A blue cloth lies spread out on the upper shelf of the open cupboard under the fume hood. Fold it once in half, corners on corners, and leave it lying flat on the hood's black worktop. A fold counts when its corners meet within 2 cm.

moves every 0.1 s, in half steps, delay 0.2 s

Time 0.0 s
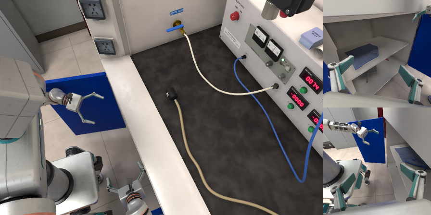C558 R443771332462550578589496545144e423753211 L395790429593529478470529409144e266740405

hold
E490489
E467465
E439434
E420413
E420413
E441436
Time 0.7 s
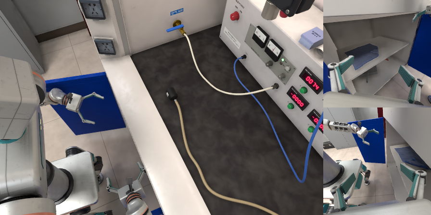C558 R443771332462550578589496545144e423753211 L395790429593529478470529409144e266740405

hold
hold
hold
hold
hold
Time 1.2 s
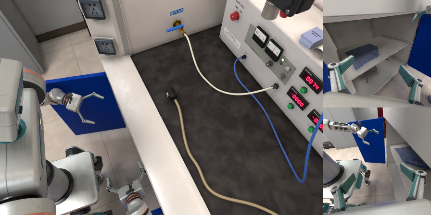C558 R443771332462550578589496545144e423753211 L395790429593529478470529409144e266740405

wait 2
Re514482488
Re529460477
Re543440467
Re547432466
Re548430470
Re547432474
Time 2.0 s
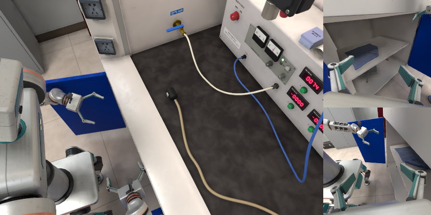C558 R443771332462550578589496546144e429746207 L395790429593529478470529409144e266740405

Re544434480
Re542434483
Re539436487
Re538438491
Re536442494
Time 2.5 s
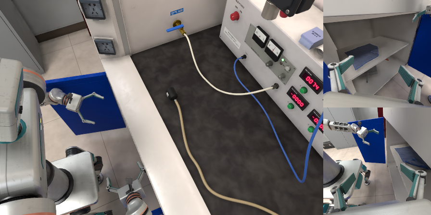C558 R443771332462550578589496545144e438732203 L395790429593529478470529409144e266740405

Re535444496
Re533444498
Re532446502
Re526456503
hold
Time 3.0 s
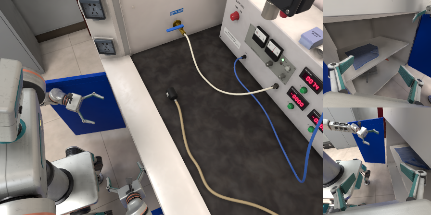C558 R443771332462550578589496545144e445721202 L395790429593529478470529409144e266740405

hold
hold
hold
R500500500500500500490 L515506497498498500491
R500500500500500500467 L534514492496498499470
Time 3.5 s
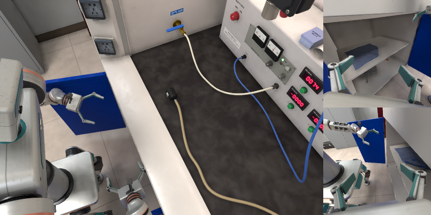C558 R443771332462550578589496545144e447717202 L395790429593529478470529409144e266740405

L564526485492496501500
R500500500500500500460 L589538481489496502461
R500500500500500500460 L611546483485496503500
R500500500500500500460 L624552488485498505461
R500500500500500500465 L631552493482500507500e602584563
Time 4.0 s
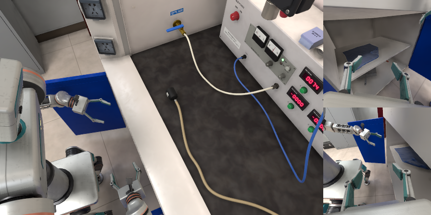C558 R443771332462550578589496545089e447718202 L408796427594528479472524407088e273750409

R500500500500500500462 L636552498484500507473
L638552502484502509500
L639550505486502512500
L639550505487502514500
L640548503491500517500e637552539
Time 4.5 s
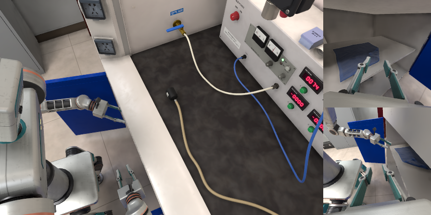C558 R443771332462550578589496545038e447718202 L435806426592529475471511405048e296766421

L640546499493498519500e640546521
L639544496494496519500e643540507
L635540494496496520500e640532499
L625536494499496518500e632524491
L603528492499496516500
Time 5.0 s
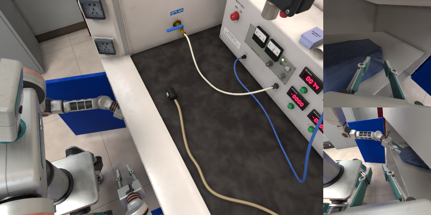C558 R443771332463550578589496545038e447717202 L464815426589538474471502404048e324775426

L574520493502496513500
L543512496
L521506498501498504500
hold
hold
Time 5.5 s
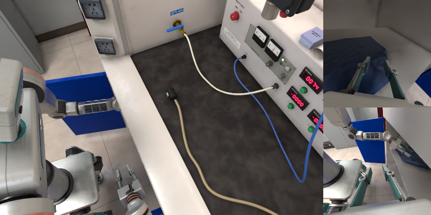C558 R443771332462550578589496545038e447717202 L479820425586545476473500404048e341777425

hold
L513508498500498502500
L525518494502496502500
L542528491501494504500
L549536488501492504500
L548538490501492504500
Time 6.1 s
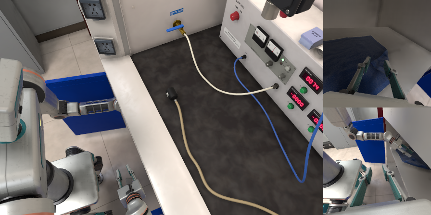C558 R443771332462550578589496545038e447718202 L482822424586546477474500403048e344778423

L538540491501494504500
L527536495
L517532497
L508524499
hold
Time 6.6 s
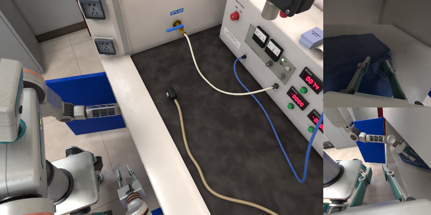C558 R443771332462550578589496545038e447717202 L489829422585548481478500402048e353778419

hold
hold
L500500500500500500482
hold
hold
hold
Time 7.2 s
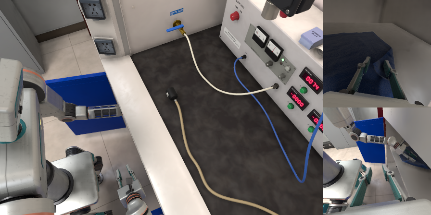C558 R443771332462550578589496545038e447717202 L490831422585548481478500402047e354777419

hold
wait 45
L500500500500500500490
L500500500500500500490
L500500500500500500490
L500500500500500500490
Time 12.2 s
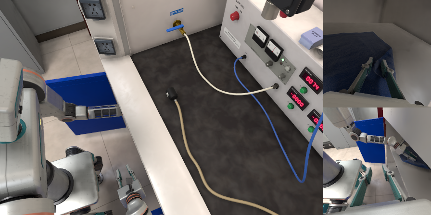C558 R443771332462550578589496545038e447718202 L490831422585548481478500402023e354777419

hold
hold
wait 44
L500500500500500500494
L500500500500500500494
L500500500500500500494
